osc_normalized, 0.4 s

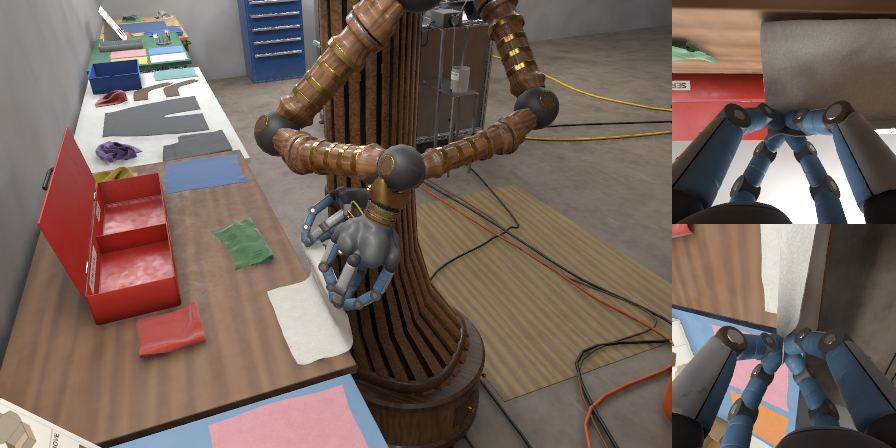R 92 -647 981, -28 -32 -91, 96 1 -30, 4, tips 0 -13 176, 11 0 175, 1 11 175, -11 -2 174. L -71 -486 978, -59 -68 -44, 74 -23 -63, 6, tips 0 14 176, 11 2 175, -2 -11 175, -12 0 174. Base. Camera 443 -1317 1599, -41 76 -51, 89 45 -3

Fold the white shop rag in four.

[0.136, 0.137, -0.226, -0.058, 0.043, 0.001, 1.00, 0.000, 0.000, 0.000, 0.000, 0.000, 0.000, 0.000, 0.000, 0.000, 0.000, 0.000, 0.000, 0.130, 0.136, -0.219, 0.043, -0.041, -0.005, 1.00, 0.000, 0.000, 0.000, 0.000, 0.000, 0.000, 0.000, 0.000, 0.000, 0.000, 0.000, 0.000, 0.000, 0.000, 0.000]
